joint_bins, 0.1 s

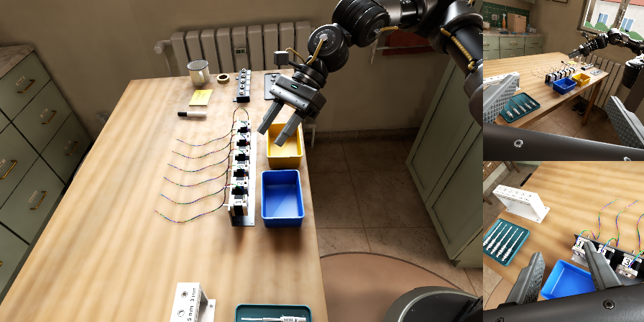R joints 79 132 -67 126 -43 14 -77, 295 -617 243, 79 2 -61, -4 -100 -8, 49. L joints 61 30 -10 133 -66 19 -77, 388 68 385, -4 -100 -7, -100 4 -2, 110. Torso joints 629. Camera 600 -252 664, -36 -59 -72, -79 60 -11

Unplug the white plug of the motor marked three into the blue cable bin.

122 125 131 127 121 121 139 95 128 128 128 128 128 128 128 255 128
